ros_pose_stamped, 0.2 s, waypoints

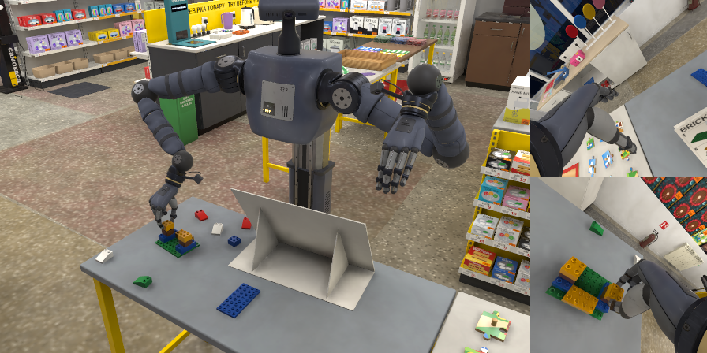R 404 -274 67, 1 -1 -100, 99 -13 1, 15, tips 15 25 124, 15 66 125, 6 45 63, -10 42 56, -22 42 51. L 381 477 443, 0 0 -100, -100 0 0, 96, tips 15 12 123, 21 -106 124, 4 -106 125, -13 -107 122, -28 -104 102. Base. Camera 1286 760 907, -73 -51 -45, -56 83 -2
right_pose: {position: {x: 0.4043, y: -0.2738, z: 0.0672}, orientation: {x: 0.751, y: 0.660, z: -0.002, w: 0.007}}
right_gripper: {position: 0.0155}
right_thumb: {thumb_x: 0.0150, thumb_y: 0.0249, thumb_z: 0.1239}
right_index: {index_x: 0.0148, index_y: 0.0655, index_z: 0.1254}
right_middle: {middle_x: 0.0065, middle_y: 0.0452, middle_z: 0.0626}
right_ring: {ring_x: -0.0099, ring_y: 0.0425, ring_z: 0.0560}
right_little: {little_x: -0.0218, little_y: 0.0417, little_z: 0.0513}
left_pose: {position: {x: 0.3810, y: 0.4769, z: 0.4430}, orientation: {x: 0.707, y: -0.707, z: 0.000, w: 0.000}}
left_gripper: {position: 0.0960}
left_thumb: {thumb_x: 0.0150, thumb_y: 0.0120, thumb_z: 0.1231}
left_index: {index_x: 0.0211, index_y: -0.1057, index_z: 0.1242}
left_middle: {middle_x: 0.0040, middle_y: -0.1062, middle_z: 0.1253}
left_ring: {ring_x: -0.0126, ring_y: -0.1069, ring_z: 0.1215}
left_little: {little_x: -0.0282, little_y: -0.1044, little_z: 0.1022}
base: {forward: 0.0000, left: 0.0000, turn_left: 0.000}

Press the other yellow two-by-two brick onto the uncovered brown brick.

right_pose: {position: {x: 0.4043, y: -0.2738, z: 0.0606}, orientation: {x: 0.751, y: 0.660, z: -0.003, w: 0.007}}
right_gripper: {position: 0.0006}
right_thumb: {thumb_x: 0.0165, thumb_y: 0.0504, thumb_z: 0.1159}
right_index: {index_x: 0.0193, index_y: 0.0400, index_z: 0.1154}
right_middle: {middle_x: 0.0065, middle_y: 0.0445, middle_z: 0.0624}
right_ring: {ring_x: -0.0100, ring_y: 0.0427, ring_z: 0.0557}
right_little: {little_x: -0.0212, little_y: 0.0408, little_z: 0.0519}
left_pose: {position: {x: 0.3810, y: 0.4765, z: 0.4431}, orientation: {x: 0.707, y: -0.707, z: 0.000, w: 0.000}}
